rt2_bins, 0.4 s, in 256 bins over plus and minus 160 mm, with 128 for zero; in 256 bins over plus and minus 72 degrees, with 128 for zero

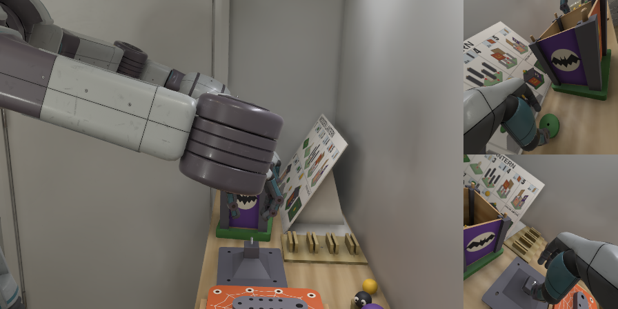R 575 63 970, 0 1 -100, 100 -7 0, 50, tips 21 23 153, 30 93 155, 6 93 154. L 718 483 872, 0 0 -100, -55 84 0, 24, tips 22 -27 151, 23 -88 148, 8 -54 83. Base. Camera 335 -972 1414, 17 95 -27, 98 -17 2

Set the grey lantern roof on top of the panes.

0 130 123 103 128 128 119 147 128 128 128 128 128 128 128 128 128 128 128 128 128 128 128 199 128 129 129 128 128 128 128 127 126 128 128 128
